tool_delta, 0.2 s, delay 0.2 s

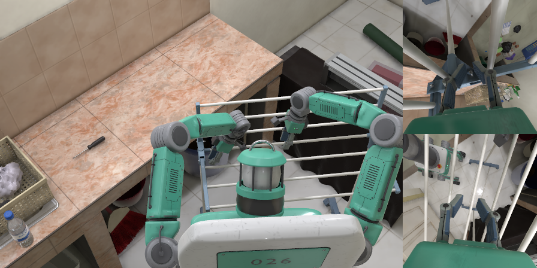R 254 1537 1158, -24 96 -12, -7 11 99, 30. L -20 1673 1183, -46 88 -14, 9 -11 -99, 16. Base. Camera 1821, -3 79 62, 100 4 0

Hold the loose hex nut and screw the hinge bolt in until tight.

L497501493500500500501
